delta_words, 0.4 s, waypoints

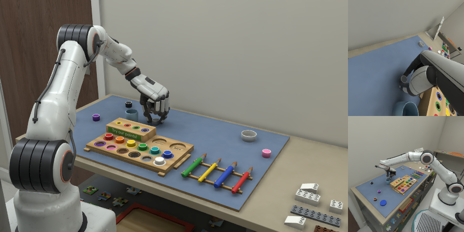R -71 642 1420, 0 100 0, 98 0 -22, 12, tips 21 43 177, 21 91 179, 9 61 105, -14 57 94, -30 56 84. Base. Camera 677, 0 41 91, 100 -1 0

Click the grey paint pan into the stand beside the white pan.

R up 4 near 1 close 12t501515495i502485495m500500494r500500494l502501494 B500500500
